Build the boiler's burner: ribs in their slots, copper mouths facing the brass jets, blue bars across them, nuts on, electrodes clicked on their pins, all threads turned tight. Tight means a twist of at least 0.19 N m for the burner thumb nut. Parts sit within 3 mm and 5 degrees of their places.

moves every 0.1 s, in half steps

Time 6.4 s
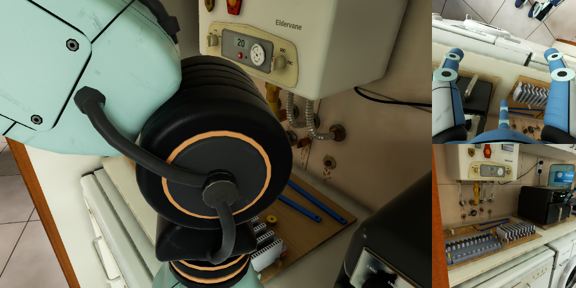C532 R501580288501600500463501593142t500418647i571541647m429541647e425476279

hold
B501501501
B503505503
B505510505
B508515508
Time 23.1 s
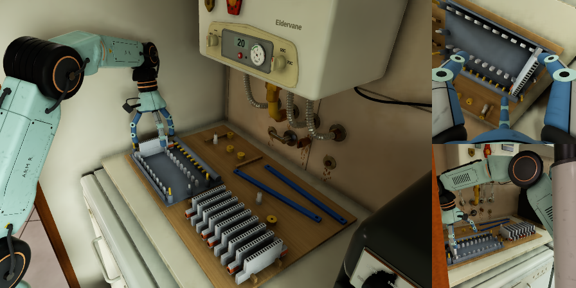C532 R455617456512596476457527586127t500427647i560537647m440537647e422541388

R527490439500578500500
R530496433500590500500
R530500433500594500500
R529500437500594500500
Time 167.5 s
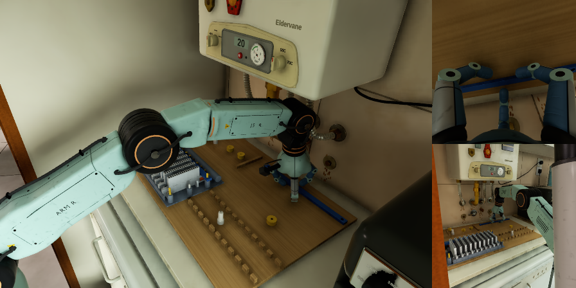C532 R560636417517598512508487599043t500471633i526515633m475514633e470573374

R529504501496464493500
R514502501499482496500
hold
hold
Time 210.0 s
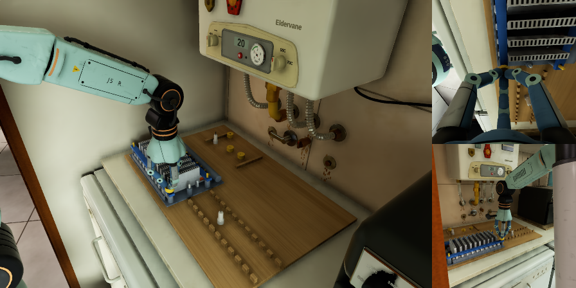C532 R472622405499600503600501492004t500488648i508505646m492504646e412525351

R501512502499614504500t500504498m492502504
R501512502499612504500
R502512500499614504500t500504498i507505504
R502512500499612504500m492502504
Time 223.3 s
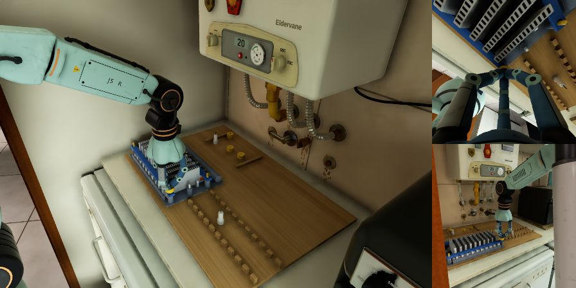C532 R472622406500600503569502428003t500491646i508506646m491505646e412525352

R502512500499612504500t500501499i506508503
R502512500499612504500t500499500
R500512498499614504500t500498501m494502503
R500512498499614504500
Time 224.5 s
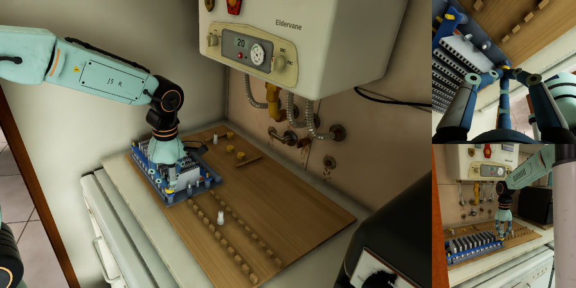C532 R472622405500600503439502421005t500490646i509507647m491505647e412525352

R500492500500494500500
R498492500500456498500
R500496500500416498500i500499499m503500499
R500498500500396498500i495495497m506500497
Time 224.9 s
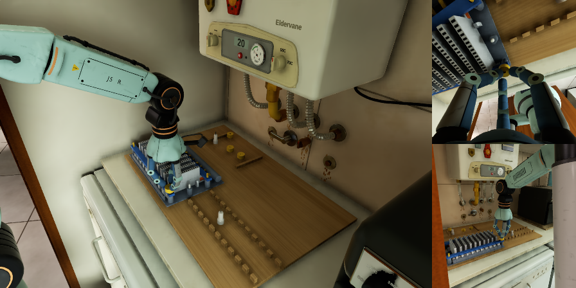C532 R472621405500600503467503405014t500490646i514510650m484506649e412524351

R500500500501390496500m506499497
R500500500503390497500
R500500500503392497500m502500500
R500500500501392496500
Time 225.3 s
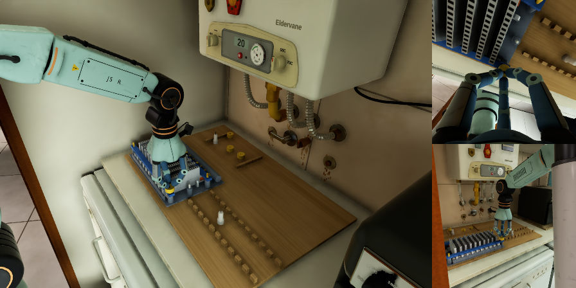C532 R472620405500600503556503417006t500490646i510506647m490505647e412524351

R500500500501390496500m501500500
R500500500500392498500
R500500500500390498500
R500500500501392496500
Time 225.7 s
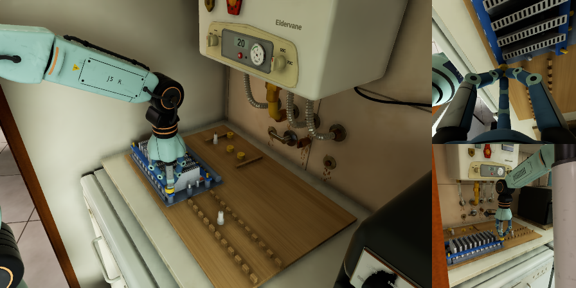C532 R472620405499600503599501484006t500490646i510506647m491505647e412524351

R500500500503390497500
R500500500503392497500
R502500500501392496500
R500500500501390496500
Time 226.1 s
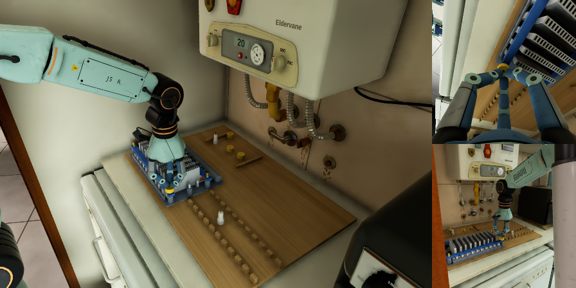C532 R472620405500600503585498553006t500490646i510506647m491505647e412524351

R500500500500390498500
R500500500500392498500
R500502500501392496500
R500502500501392496500
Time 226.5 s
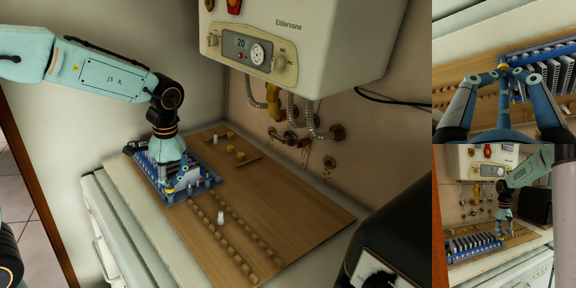C532 R472621405499600503509497600006t500490646i510506647m491505647e412524351

R500500500501390496500
R500500500501390496500
R500500500501392496500
R500500500503392497500
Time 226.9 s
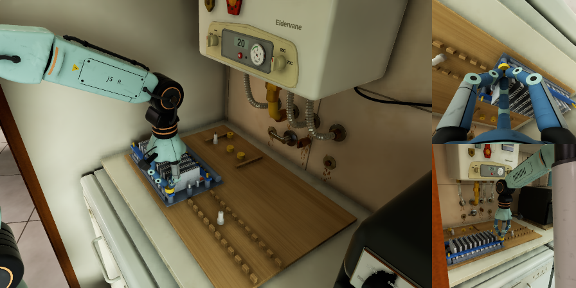C532 R472621405500600503433497574006t500490646i510506647m491505647e412524351

R500500502503390497500
R500500500501392496500
R500500500501392496500
R500500500501390496500
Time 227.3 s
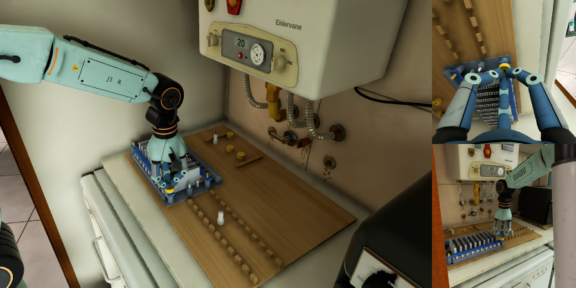C532 R472621406499600504400499501006t500490646i510506647m491505647e412524351

R500502500501398496500
R500512500500438498500
R500520500500484500500
R500516500500542502500
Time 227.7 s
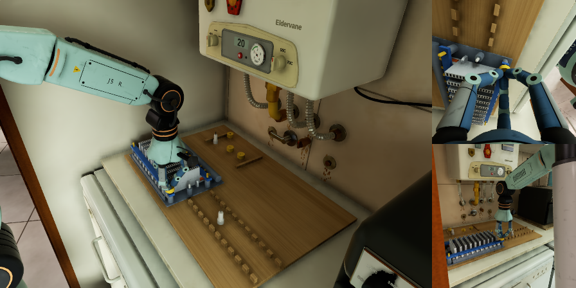C532 R472622405500600503405501469005t500490646i509505646m491505646e412525352

R500514500499588504500
R502512500499608504500
R502512500497610503500
R500512500497610503500
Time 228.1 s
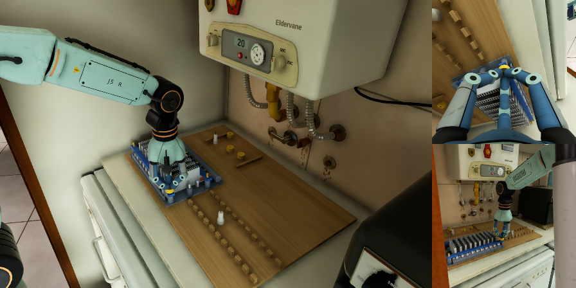C532 R472622405500600503410498544004t500489647i509504645m492506646e412525352

R500512502499612504500i501502502m498499501
R500512502499612504500
R500512500499612506500i501503502
R500512500499614506500m497499502
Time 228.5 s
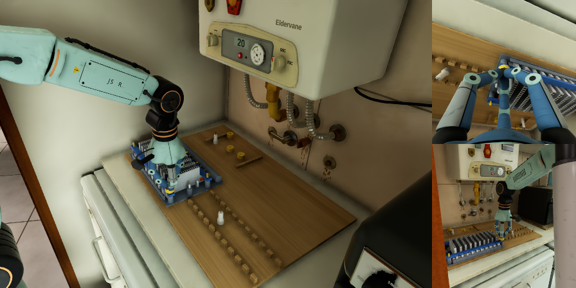C532 R472622405499600503471497596004t500489647i509503646m492506646e412525352

R500512502499614504500t500502500i501504503
R500512502497612503500
R500512502499612504500i502505502m496499502
R501512502499612504500
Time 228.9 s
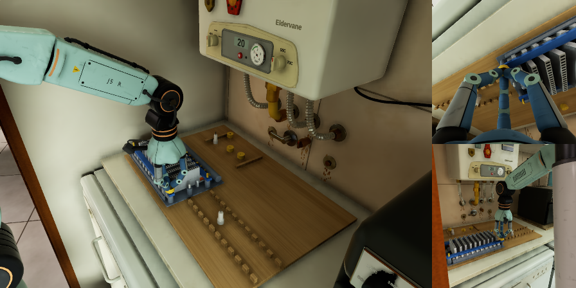C532 R472622405500600503550497587004t500488647i508503646m492505646e412525351

R500512500499614506500t500503499i503506502
R500512502499614506500i503506502m496500502
R500512502499610504500t500503498
R500512502499612504500m495500502
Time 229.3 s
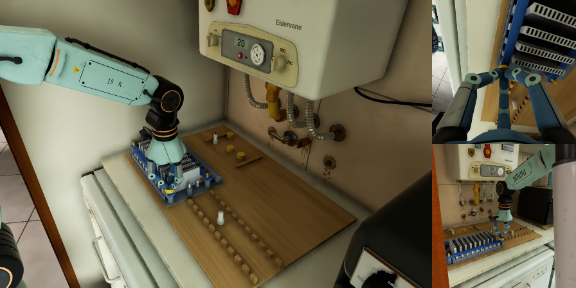C532 R472622405500600503598499522005t500488647i508505646m492505646e412525352

R500512502499612504500i504505502
R501512502499612504500t500504498
R501512502499612504500m495501503
R501510502499614504500i505505503
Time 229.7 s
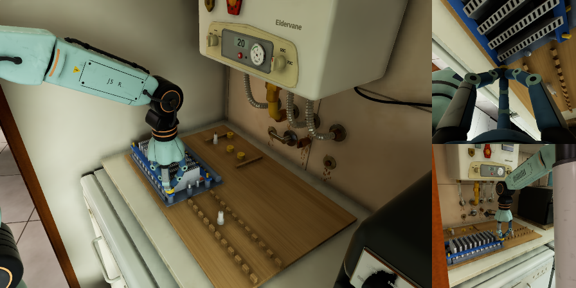C532 R472622405500600503582502443005t500489647i508506646m491505646e412525352

R501510502499612504500
R501512502499610504500t500504498i505504503
R500512500499612504500t500504498
R500512500499612504500t500501499i506503503m495500503
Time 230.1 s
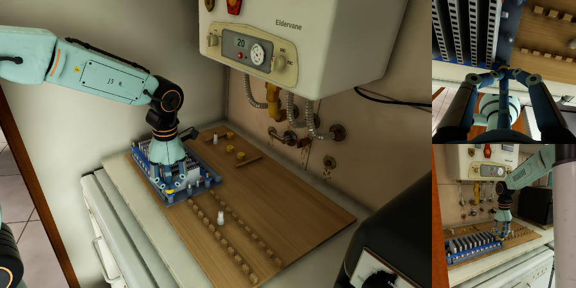C532 R472622405500600503515503401003t500492645i508506646m491505646e412525352

R500512500499614504500t500498501
R500512502499612504500
R500512502499604504500t500498501
R500512502500566502500i506503503
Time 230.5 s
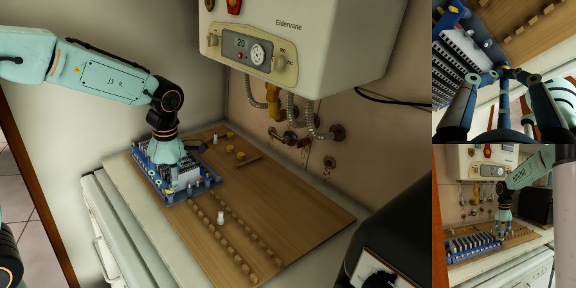C532 R472622405500600503448502415004t500490646i508506646m492505647e412525352

R500512502500526502500
Rm494500503
Rm493500503
R500510502
R500500502i506502503
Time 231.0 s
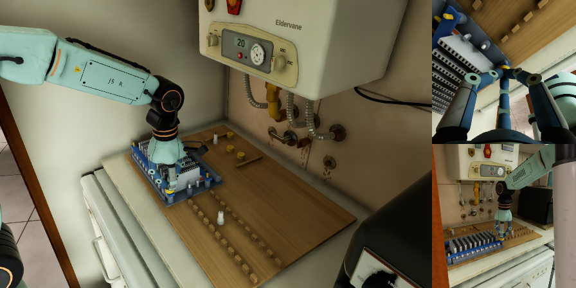C532 R472622405499600503439502421005t500490646i509506646m492505647e412525352

R500492502502494500500
R500490500502456499500m494501502
R500494498501416496500i500499500m501500499
R500500500501396496500i496498498m504500498
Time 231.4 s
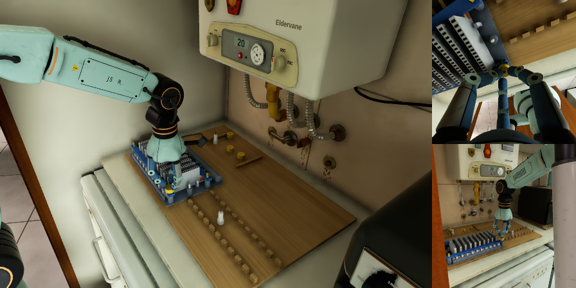C532 R472621405500600503477503403011t500489646i514507649m486505649e412524351

R500500502501392496500i495498498m505500498
R500500500503388497500
R500500500502390499500i498499499m502500499
R500500500500392498500
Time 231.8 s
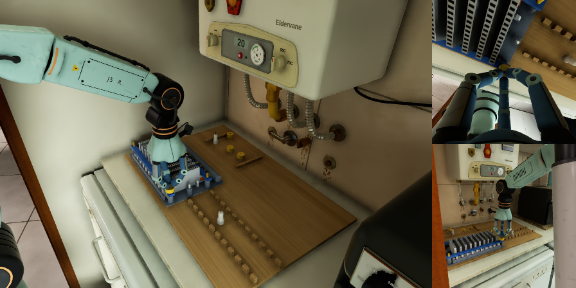C532 R472621406499600503556503417006t500489646i509506647m490505647e412524351

R500500500501392496500
R500500500501392496500
R500500500501390496500
R500500500503390497500
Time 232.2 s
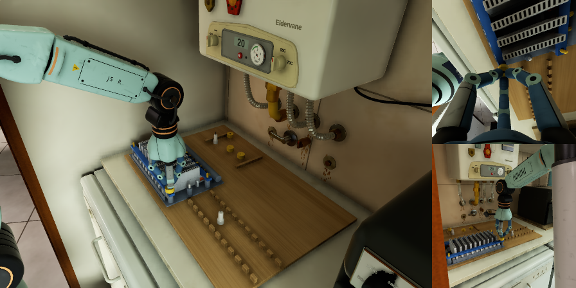C532 R472621406500600503599501484005t500489646i509505647m491505647e412524351

R500500500503390497500
R500500500501390496500
R500500500501390496500
R500500500500392498500
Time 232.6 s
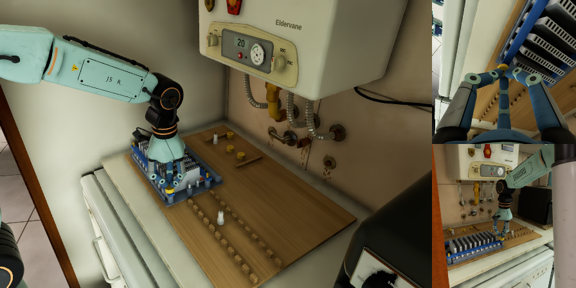C532 R472621406500600504585498553005t500489646i509505647m491505647e412524351

R500500500500392498500
R502502500501390496500
R500502500501388496500
R500500500501390496500
